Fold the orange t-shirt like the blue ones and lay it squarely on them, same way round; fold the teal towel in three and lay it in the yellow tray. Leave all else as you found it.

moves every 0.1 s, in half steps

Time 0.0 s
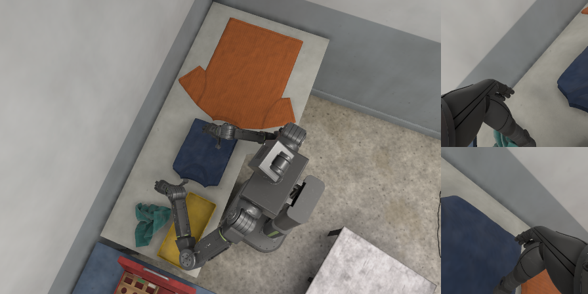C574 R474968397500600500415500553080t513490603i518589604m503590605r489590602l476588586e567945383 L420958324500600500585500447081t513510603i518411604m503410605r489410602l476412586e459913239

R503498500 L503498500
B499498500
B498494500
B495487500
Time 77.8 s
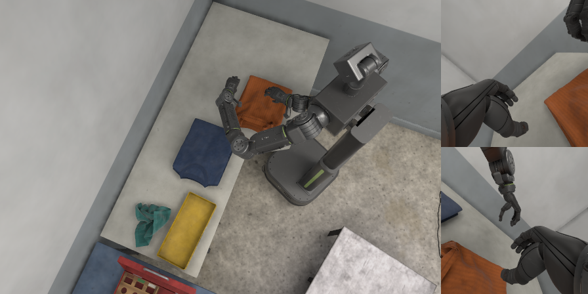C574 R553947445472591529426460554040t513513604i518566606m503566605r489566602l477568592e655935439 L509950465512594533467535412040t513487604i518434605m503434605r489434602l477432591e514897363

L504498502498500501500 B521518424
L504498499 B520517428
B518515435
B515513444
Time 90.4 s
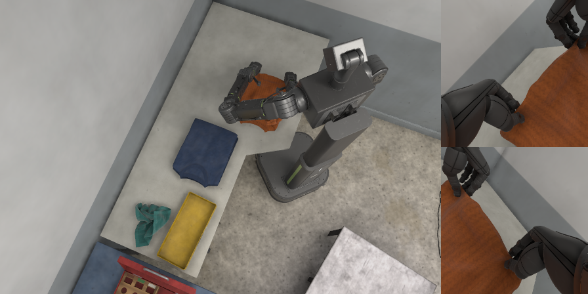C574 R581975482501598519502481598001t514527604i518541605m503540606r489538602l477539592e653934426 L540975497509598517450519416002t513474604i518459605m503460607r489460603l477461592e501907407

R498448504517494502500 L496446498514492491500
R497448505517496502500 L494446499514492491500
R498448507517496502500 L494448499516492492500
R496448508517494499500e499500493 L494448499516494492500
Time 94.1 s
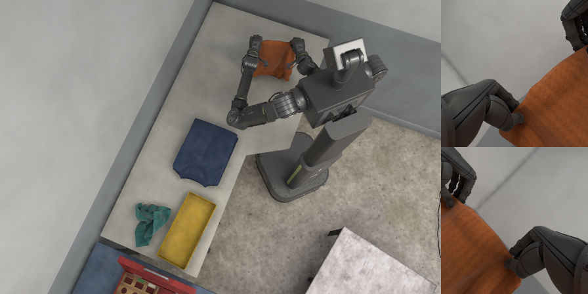C574 R583926514487576564485435574000t515528603i518542606m503540606r489538602l477539592e657935439 L540926518514576564483565426002t512473604i518459605m503459607r489460603l477461592e511918401

R499438530515486503500e523492575 L498440501514484498500
R499432530515484506500e523490575 L497432500517482499500
R497428528515484506500e518488566 L495428497516480500500
R496426527515484506500 L493426495516480500500
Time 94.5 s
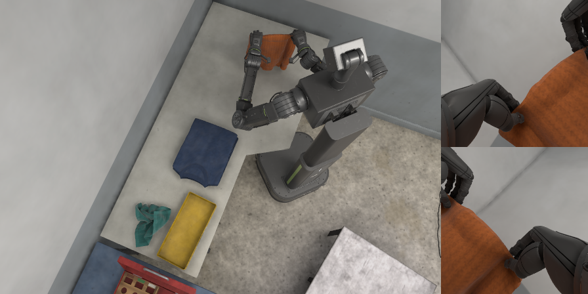C574 R582915519479570569481428567000t515528603i519542606m503540606r489538602l477539592e661934451 L539915519508570571491572431002t512473604i518459605m503459607r489460603l477461592e518923402

R495426525514482504500 L493426495516480500500
R494430524514482504500e500490541 L492430496516480500500
R491436523515482506500 L493436495516480497500
R488446523515484506500 L492446494516480497500
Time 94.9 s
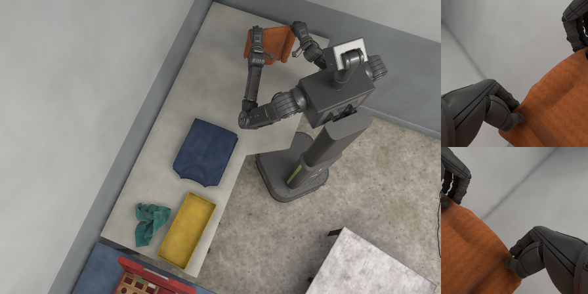C574 R580904524471564571476423559000t515528603i519542606m503540606r489538602l477539592e661932458 L537904518500564577498577436002t512473604i518459605m503459607r489460603l477461592e526927404

R485456523514484507500 L491456492514480498500
R481470521512482505500 L491470492513480500500
R480482519509478505500 L491482492510478499500
R475488520505476503500 L490490488509476498500e558518501
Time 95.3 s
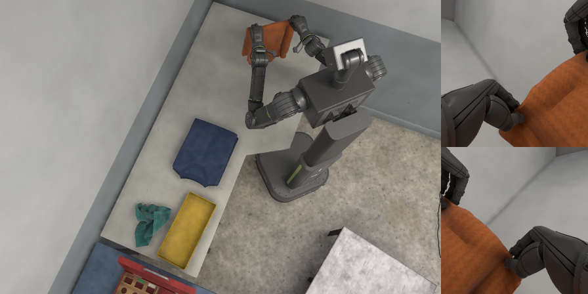C574 R576898528462558572473418551000t515529603i519542606m503540606r489538602l477539592e662930464 L535898518492558581506581442002t512473604i518459605m503459607r489460603l477461592e534930405

R473492520504474502500 L488494486507474499500e548514499
R467494523503472503500 L487496482506474498500e539512494
R462496524503472503500 L485496479504474499500e533510493
R458496525503472503500 L484496474504474499500e531508490
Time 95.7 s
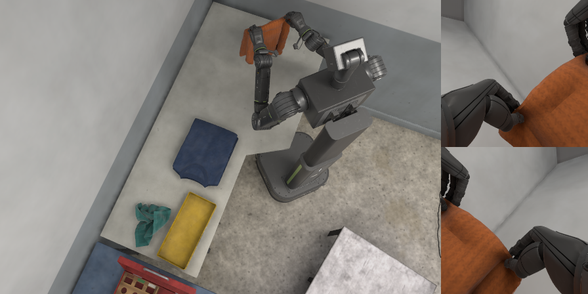C574 R571897532451556567467417545000t515529603i519542606m503540606r489538602l477539592e664926471 L532897515481556581515583446002t512473604i518459605m503459607r489460603l477461592e541933404

R455496524503472503500 L483496473504474499500t507460477e528506490
R452496524503472503500 L483496473506472498500e526506491
R452496524503472503500 L481496474506472498500e522506492
R452496524503472503500 L481496474506474498500e519504495
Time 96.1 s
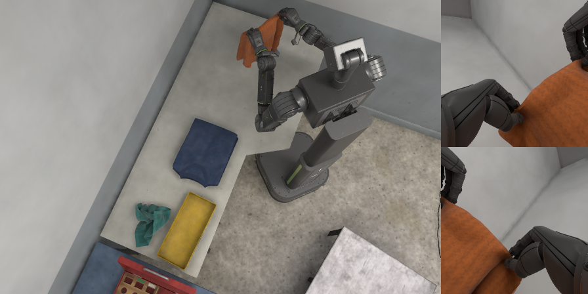C574 R563897536440554559462416538000t515529603i519542606m503540606r489538602l477539592e664922479 L529897511469554578523584451002t511473604i518459605m503459607r489460603l477461592e546934402

R450496524501472502500 L481498477503474497500e517502496
R450496524501474502500 L481498477503476497500e517502499
R450498521501476502500 L481498480503476497500e517502502
R449498519501476502500 L480498483504478499500e515502503
